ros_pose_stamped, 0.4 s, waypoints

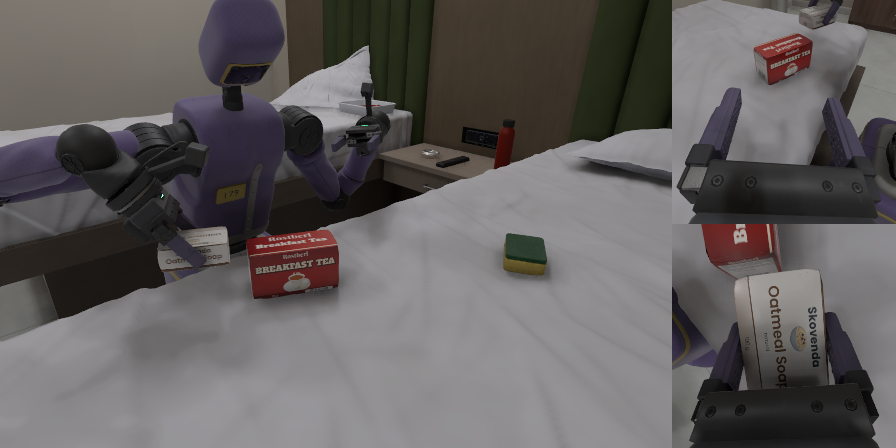R 366 -191 105, 26 54 -80, 90 -43 1, 60. L 252 205 164, 48 -87 -7, -87 -47 -13, 68. Camera 889 -371 372, -70 58 -41, 64 77 -1
right_pose: {position: {x: 0.3661, y: -0.1911, z: 0.1047}, orientation: {x: -0.802, y: -0.509, z: -0.267, w: 0.164}}
right_gripper: {position: 0.0604}
left_pose: {position: {x: 0.2518, y: 0.2045, z: 0.1644}, orientation: {x: 0.607, y: -0.411, z: 0.607, w: 0.308}}
left_gripper: {position: 0.0680}

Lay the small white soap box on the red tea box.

right_pose: {position: {x: 0.3828, y: -0.1013, z: 0.1295}, orientation: {x: -0.717, y: -0.620, z: -0.244, w: 0.204}}
right_gripper: {position: 0.0510}
left_pose: {position: {x: 0.2519, y: 0.2054, z: 0.1642}, orientation: {x: 0.607, y: -0.411, z: 0.607, w: 0.308}}
